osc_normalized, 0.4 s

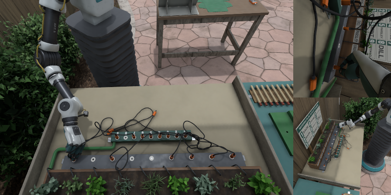R 428 -631 62, 14 -82 -56, 99 12 7, 0, tips 12 44 123, 15 63 126, 7 44 67, -10 42 59, -21 41 54. Base. Camera 818 -522 758, -39 41 -83, 77 64 -4

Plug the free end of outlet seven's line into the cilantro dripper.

[0.010, 0.001, 0.020, 0.000, 0.000, 0.000, 1.00, -0.005, -0.013, 0.003, 0.000, 0.000, 0.000, 0.001, -0.001, 0.008, 0.000, -0.006, 0.007, 0.000, 0.000, 0.000, 0.000, 0.000, 0.000]
